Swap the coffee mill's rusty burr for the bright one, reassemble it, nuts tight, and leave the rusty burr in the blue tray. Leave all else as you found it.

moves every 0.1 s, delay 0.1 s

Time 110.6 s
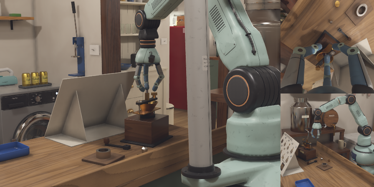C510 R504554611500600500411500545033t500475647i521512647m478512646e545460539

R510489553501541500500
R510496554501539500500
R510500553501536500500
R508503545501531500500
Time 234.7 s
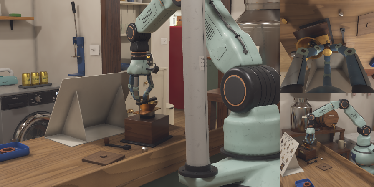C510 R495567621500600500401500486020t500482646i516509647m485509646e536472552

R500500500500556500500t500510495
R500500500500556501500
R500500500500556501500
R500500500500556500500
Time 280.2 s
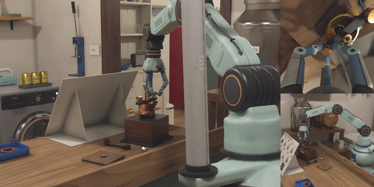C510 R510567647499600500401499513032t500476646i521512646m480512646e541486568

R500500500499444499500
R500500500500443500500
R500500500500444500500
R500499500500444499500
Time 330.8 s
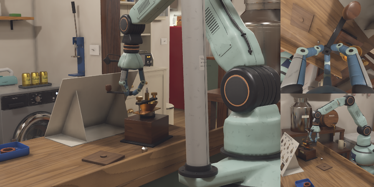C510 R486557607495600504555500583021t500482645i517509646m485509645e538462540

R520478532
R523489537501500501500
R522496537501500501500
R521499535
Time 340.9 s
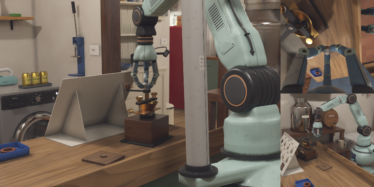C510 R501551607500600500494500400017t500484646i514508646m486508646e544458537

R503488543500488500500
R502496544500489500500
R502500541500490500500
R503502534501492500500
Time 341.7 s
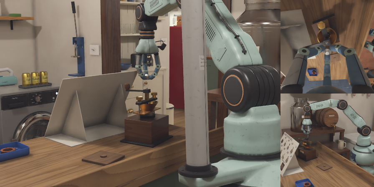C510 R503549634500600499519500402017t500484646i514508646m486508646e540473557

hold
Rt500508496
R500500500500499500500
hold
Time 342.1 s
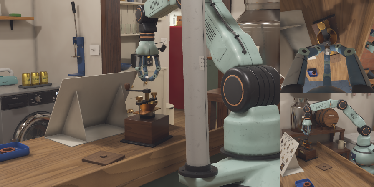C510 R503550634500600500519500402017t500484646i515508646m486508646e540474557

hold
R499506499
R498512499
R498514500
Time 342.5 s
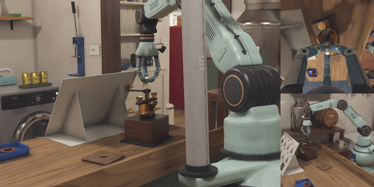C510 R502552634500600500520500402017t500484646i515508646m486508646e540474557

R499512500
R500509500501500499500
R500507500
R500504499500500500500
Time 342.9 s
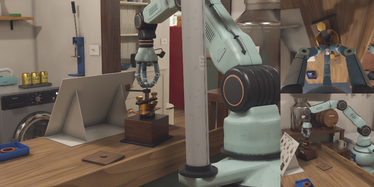C510 R502557634500600500520500402017t500484646i515508646m486508646e539475558

hold
Rt500510496i488493494m509494496
Rt500511495i487493493m509494495
R499500500500504500500t500512494i485491491m512493494
R499500500500525500500
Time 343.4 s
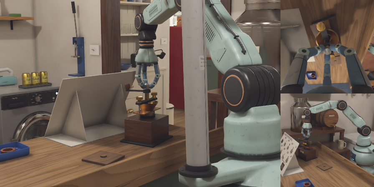C510 R502557634500600500520500402017t500483646i515508646m486508646e539475558

R499500500500547501500m511492494
R500500500501557501500i485492491
R500500500501560500500
R499500500500559500500
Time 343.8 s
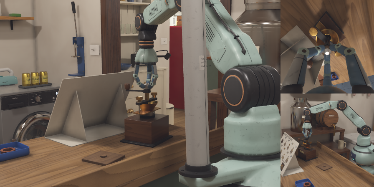C510 R502557634500600500462500407017t500484646i515507646m486508646e539475558

R500500500500559501500
R500500500500559501500
R500500499500559501500
R500500499501559500500
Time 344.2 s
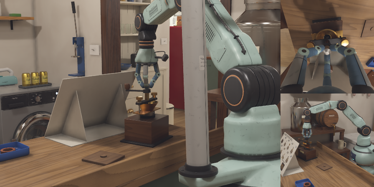C510 R502557634500600500404500471017t500483646i515507646m486508646e539475558

R499500499501560500500
R499500500500560501500
R500500500500560501500
R500500500500559501500
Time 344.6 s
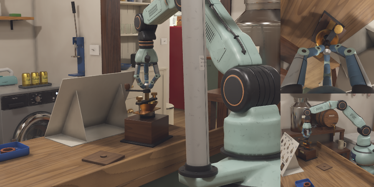C510 R502557634500600500418500557017t500484646i514508646m485507646e539475558

R499500499501559501500
R500500499501559501500
R500500500500560501500
R499500500500559501500
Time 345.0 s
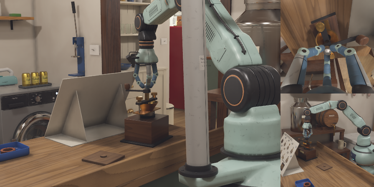C510 R502557634500600501493499600017t500484646i514508646m485508646e539475558

R499500500501560500500
R500500500501559500500
R500500500500559501500
R500500500501559501500
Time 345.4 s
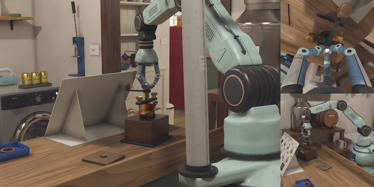C510 R502557634501600500573499568017t500484646i514508646m485508646e539475558

R500500499501560501500
R499500499501559501500
R500500500500559500500
R500500500500559500500
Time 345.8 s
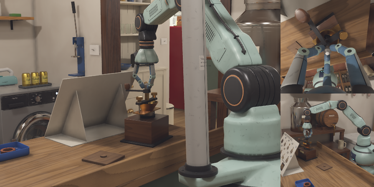C510 R502558634500600500599500485017t500484646i515508646m486508646e539475558

R500499500501555500500
R500498500501534500500
R500498500500513500500
hold
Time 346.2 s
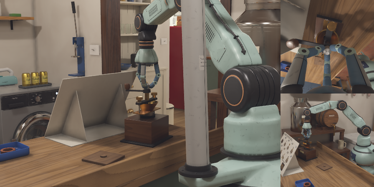C510 R502557634500600500564500423017t500484646i515508646m486508646e539475558

hold
R500499499500498500500t501509496i489494494m509493495
R500500499500492500500t500503499i496498499m503498499
R500500500500473500500t500499500i501500500m499501500
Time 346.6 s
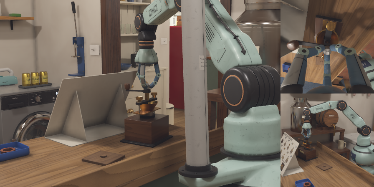C510 R502557634500600500563500422017t500484646i515508646m486508646e539475558

R500500500500453500500t500497500i503501500m497502500
R500500500500443500500t500495500i504502500m496503500
R500500500500441499500t500494500i505503500m495504500
R500500500500441499500t500496500i503502500
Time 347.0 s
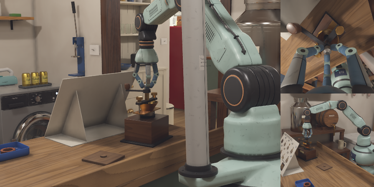C510 R502557634500600500596500472024t500480646i517509646m483509646e539475558

R500500500499441499500m498501500
R500500500499441500500
R500500500499442500500
R500500500500441500500i500501500
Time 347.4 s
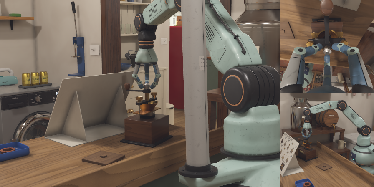C510 R502557634500600500582500557031t500476646i520511646m479512646e539475558

R500500500500441499500
R500499500500442499500
R500500500499441499500
R500500500499442499500
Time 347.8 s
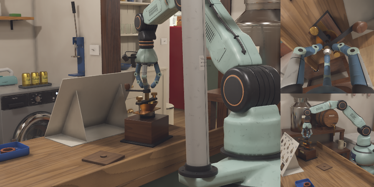C510 R502557634500600501508499600032t500476646i520512646m479512646e539475558

R500500500499441500500
R500499500499441500500
R500500500500441499500
R500500500500442499500
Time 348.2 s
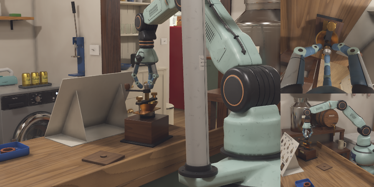C510 R502557634500600500428500569032t500476646i520512646m479512646e539475558

R500500500499442499500
R500500500499441500500
R500500500500441500500
R500500500500442499500
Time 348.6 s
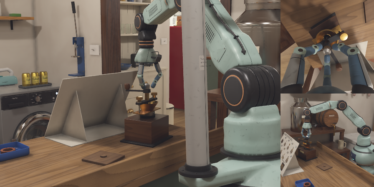C510 R502557634500600500401500487032t500476646i520512646m479512646e539475558

R500499500500442499500
R500500500499441499500
R500500500499441500500
R500500500500441500500
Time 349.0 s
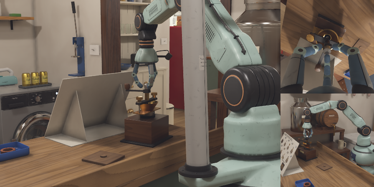C510 R502557634501600500447500415032t500476646i520512646m479512646e539475558

R500500500500445500500
R500500500500465499500
R500500500
hold
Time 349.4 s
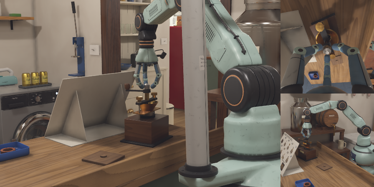C510 R502557634500600500518500402032t500476646i520512646m479512646e539475558

hold
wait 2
Rt500504500i496497500m504498500
hold
Rt500504500i496497500m504498500
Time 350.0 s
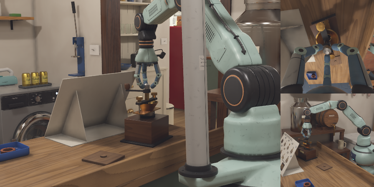C510 R502557634501600500519500402028t500478646i519511647m481511647e539475558

Rt500504500i496497500m504498500
Rt500504500i496498500m504498500
Rt500502500m504498500
Rt500503498i495497497m504498497
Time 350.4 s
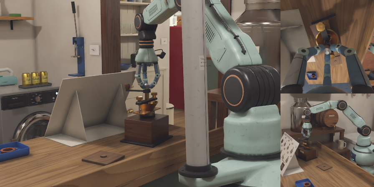C510 R502557634501600500519500402019t500482647i515509647m485509647e539475558

Rt500507497i491494495m509495495
Rt500508496i489494494m509494494
Ri490494495
R500499500500513501500
R500499500500537501500m508495496
R500499500500553500500
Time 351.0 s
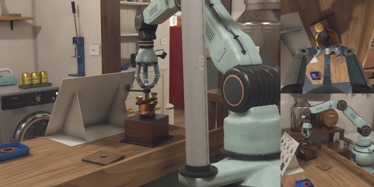C510 R502557634500600500503500400017t500483646i514508646m486508646e539475558

R500499500500558500500i490494494m509494495
R500499500501559501500t500509496i488493493m511493494
R500499500501559501500t500510495i487492492m512493493
R500499500500559500500i486492492m513492493
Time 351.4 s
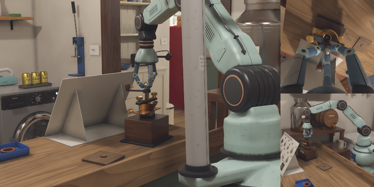C510 R502557634500600500425500433017t500483646i514508646m486508646e539475558

R500499500500559500500
R500499500501560501500
R500499499501560501500
R500499499500559501500
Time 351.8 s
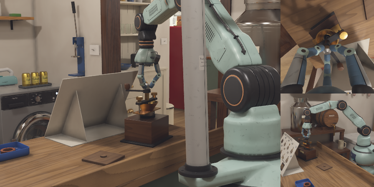C510 R502557634500600500401500516017t500483646i514508646m486508646e539475558

R500499500500559501500
R500499499500560500500
R500499499500559500500
R500499499501559501500
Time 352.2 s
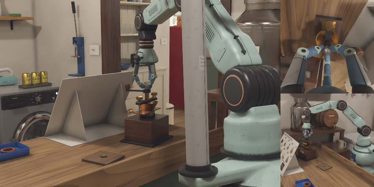C510 R502557634500600500451500587017t500483646i514508646m486508646e539475558

R500499499501559501500
R500499499500559500500
R500499499500559500500
R499499499501559501500
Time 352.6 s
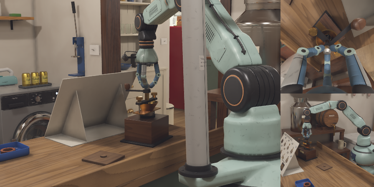C510 R502557634501600500537500593017t500483645i514508646m486508646e539475558

R499499499501560501500
R500499499501559501500
R499499499500559500500
R499499500500559500500
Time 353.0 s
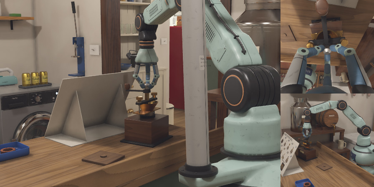C510 R502557634500600500596500530017t500483645i514508646m486509646e539475558

R499499500501559501500
R499499499501559501500
R499499500501560500500
R499499500500546500500m511491493
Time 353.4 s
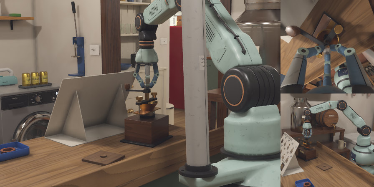C510 R502557634500600500583500444017t500483645i514508646m487509646e539475558

R500499500500522500500
hold
Rt500508496i488493493m510492494
Rt500506498i490494495m507494496
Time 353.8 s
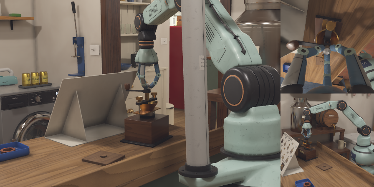C510 R502557634501600500562499421017t500483646i514508646m486508646e539475558

hold
R499499500
R499498500t500507497
Ri489493494m508493495
Rt500509496i488492493m510493494
Rt500510495i486492492m511492493
Ri486491492m512491493
Rt500508497i489493494m509493495
R499498500500498500500t500502499i496498498m503498498
R499498500500493500500t500499500i501500500m499501500
R500499500500473500500t500497500i503501500m497501500
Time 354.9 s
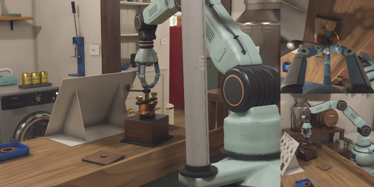C510 R502557634501600500563499422018t500483646i515508647m486508646e539475558

R500499500500452500500t500495500i504502500m496502500
R500500500500443500500t500495500i505502499m495503500
R500500500499441500500
R500500500499442499500i502501500
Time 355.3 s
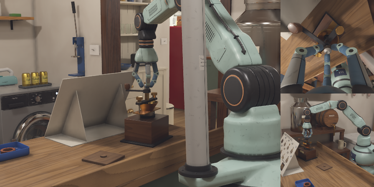C510 R502557634500600500596500472027t500478646i519511646m482511646e539475558

R500500500500441499500
R500500500500441500500
R500500500499442500500
R500500500499441499500
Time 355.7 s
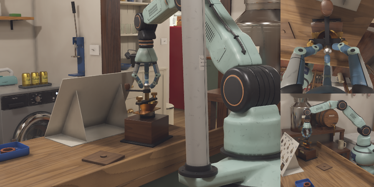C510 R502557634500600500582500557031t500477646i521512646m480512646e539475558

R500500500500441499500
R500500500500442500500
R500500500499441500500
R500500500499441499500
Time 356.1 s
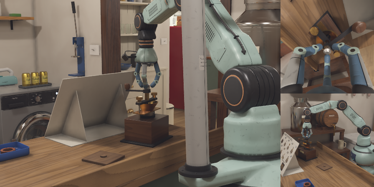C510 R502557634500600501508499600031t500477646i521512646m479512646e539475558

R500500500500442499500
R500500500500441499500
R500500500499441499500
R500500500499441499500
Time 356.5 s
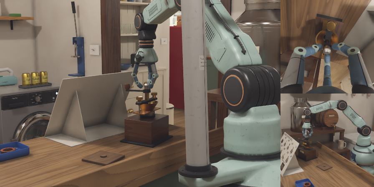C510 R502557634500600501428500569031t500477646i521512646m479512646e539475558

R500500500499441500500
R500500500499441500500
R500500500500441499500
R500500500500441499500
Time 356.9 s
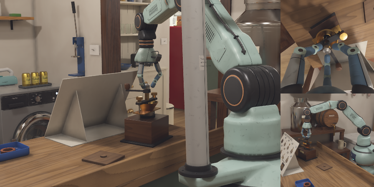C510 R502557634500600500401500487031t500477646i521512646m479512646e539475558

R500500500500441500500
R500500500499442500500
R500500500500442499500
R500500500500441499500
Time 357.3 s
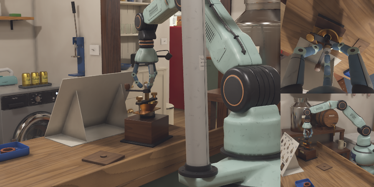C510 R502557634500600500447500415031t500477646i521512646m479512646e539475558

R500500500500445500500
R500500500500466500500
R500500500500488500500
hold
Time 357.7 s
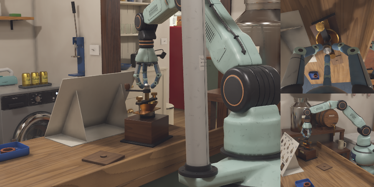C510 R502557634500600500517500402031t500477646i521512646m479512646e539475558

R500500500500500500500
hold
Rt500504500i496498500m504498500
hold
Ri496498500m504498500
Rt500504500i496498500m504498500
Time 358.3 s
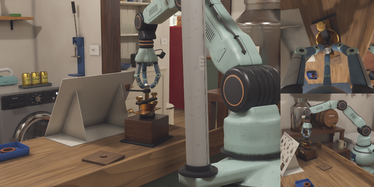C510 R502557634500600500519500402026t500480646i519510647m482511646e539475558

Ri496498500m504498500
Rt500501500i496498500m504498500
Rt500502499i496498498m503498498
R500500500t500505497i492495495m507496496
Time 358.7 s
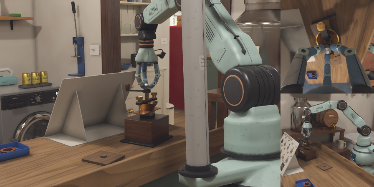C510 R502557634500600500519500402020t500482647i516509647m486509647e539475558

R500500500500504500500t500508497i490494494m508495495
R500500500500525500500t500507497
R500499500500547500500
R500499500500557500500t500507497i490494495m508495496
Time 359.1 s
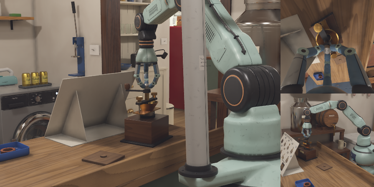C510 R502557634500600500494500400017t500483646i515508646m487508646e539475558

R500499500501559501500t500508496i488494494m509494495
R500499500501559501500t500510496i487493493m511493494
R500499500500559501500t500510495i486493492m511492493
R500499499500559500500
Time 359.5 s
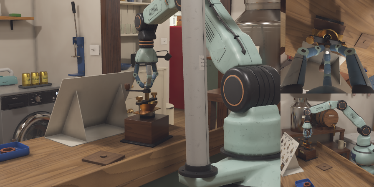C510 R502557634500600500418500442017t500483646i515508646m487508646e539475558

R500499499500559500500
R500499499500560501500
R500499499501559501500
R500499499501559500500
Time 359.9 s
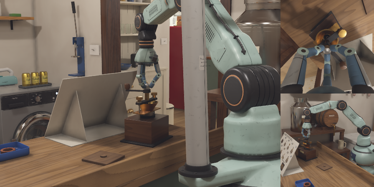C510 R502557634500600500404500527017t500483646i514508646m486508646e539475558

R500499499500560500500
R500499499500559501500i488492493
R500499499501559501500
R499499499501559501500
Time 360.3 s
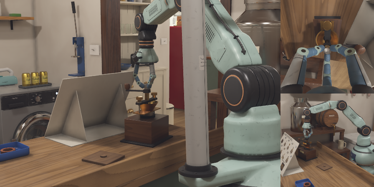C510 R502557634500600500461500592017t500483645i514508646m486508646e539475558

R499499499500559501500
R499499499500559501500
R499499499501559500500
R499499499501559500500
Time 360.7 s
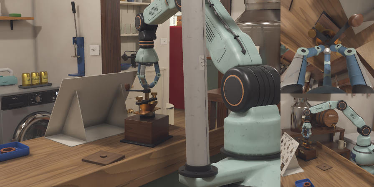C510 R502557634500600500547500588017t500483645i514508646m486508646e539475558

R499499500501559501500
R499499500501559501500
R499499500501559501500
R499499500500560501500
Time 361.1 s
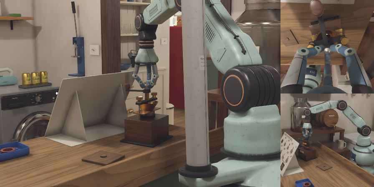C510 R502557634500600500598500519017t500484645i514508646m487508646e539475558

R499499500500559501500
R499499500501559500500
R499499500501555500500
R499499500500535500500
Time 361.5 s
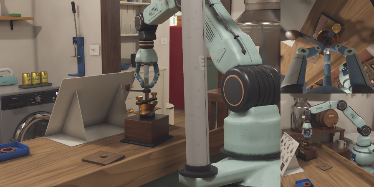C510 R502557634500600500577500436017t500484645i515508646m487508645e539475558

R500499500500512500500
hold
Rt500508497i489492494m509493495
Rt500504498i494495496m505496497
R500499500500498500500t500502499i498498499m502498499
